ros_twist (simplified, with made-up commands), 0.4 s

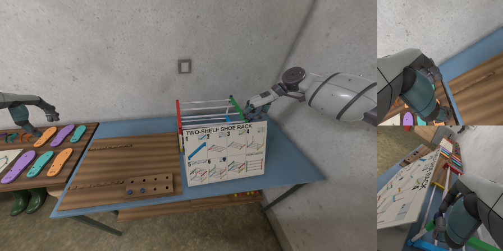R 663 -402 232, 2 11 -99, 7 99 11, 4, tips 24 40 133, 27 72 136, 9 55 81. L 618 511 335, -3 -2 -100, -100 -1 3, 70, tips 21 -13 153, 30 -103 154, 6 -103 155. Base. Head -7 43. Camera 174 -10 689, 72 -9 -69, -12 -99 0

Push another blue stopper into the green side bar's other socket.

right_twist: {linear: {x: 0.005, y: -0.005, z: -0.004}, angular: {x: 0.00, y: 0.00, z: 0.00}}
right_gripper: {position: 0.000}
right_thumb: {thumb_x: 0.000, thumb_y: 0.000, thumb_z: 0.000}
right_index: {index_x: 0.000, index_y: 0.000, index_z: 0.000}
right_middle: {middle_x: 0.000, middle_y: 0.000, middle_z: 0.005}
left_twist: {linear: {x: 0.000, y: 0.000, z: 0.000}, angular: {x: 0.00, y: 0.00, z: 0.00}}
left_gripper: {position: 0.070}
left_thumb: {thumb_x: 0.000, thumb_y: 0.000, thumb_z: 0.000}
left_index: {index_x: 0.000, index_y: 0.000, index_z: 0.000}
left_middle: {middle_x: 0.000, middle_y: 0.000, middle_z: 0.000}
cmd_vel: {linear: {x: 0.000, y: 0.000}, angular: {z: 0.000}}
head: {pan: 0.00, tilt: 0.00}
